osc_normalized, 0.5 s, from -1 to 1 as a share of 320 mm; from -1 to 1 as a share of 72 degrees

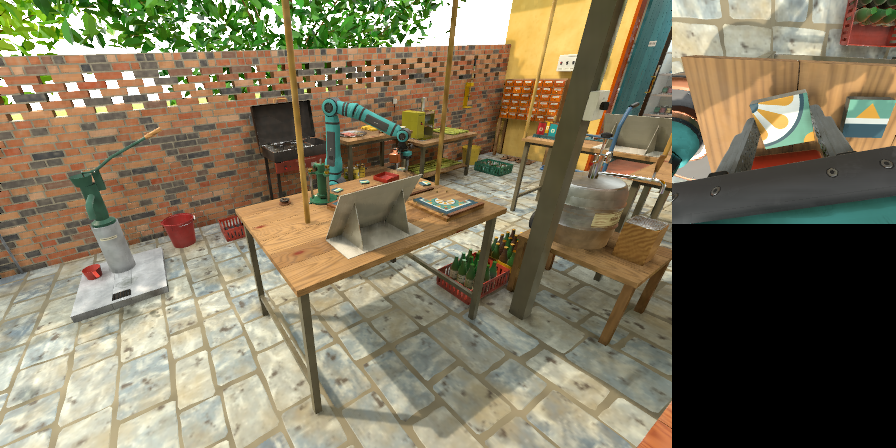R 299 -459 52, 0 1 -100, 15 -99 0, 57. Base. Camera -1317 -1858 697, 52 72 -45, 79 -61 -5

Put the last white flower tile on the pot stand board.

[-0.178, -0.328, 0.179, -0.003, 0.000, 0.491, 0.13, 0.000, 0.000, 0.000]
